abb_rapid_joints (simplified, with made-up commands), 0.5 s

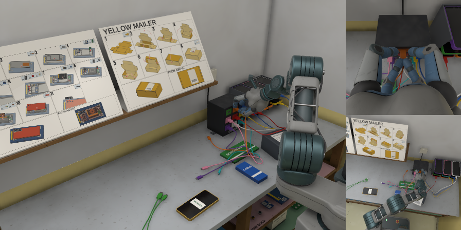R joints 85 61 40 90 -38 14 103, -257 -634 141, -2 -73 -68, -69 50 -52, 20, tips 0 -30 158, 30 0 157, 0 9 155, -10 0 156. Torso joints 578. Base. Camera 886 218 854, -57 -67 -47, -76 66 -1
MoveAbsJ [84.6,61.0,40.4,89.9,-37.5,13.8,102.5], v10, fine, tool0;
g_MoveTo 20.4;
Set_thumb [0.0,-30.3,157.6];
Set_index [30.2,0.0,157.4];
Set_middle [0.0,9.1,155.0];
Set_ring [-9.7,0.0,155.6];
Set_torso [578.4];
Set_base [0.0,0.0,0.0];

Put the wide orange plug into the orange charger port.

MoveAbsJ [85.0,59.4,41.8,87.9,-36.9,13.4,103.5], v20, fine, tool0;
g_MoveTo 5.5;
Set_thumb [0.0,-30.0,157.5];
Set_index [30.5,0.0,157.5];
Set_middle [0.0,-4.9,146.0];
Set_ring [6.3,0.0,145.9];
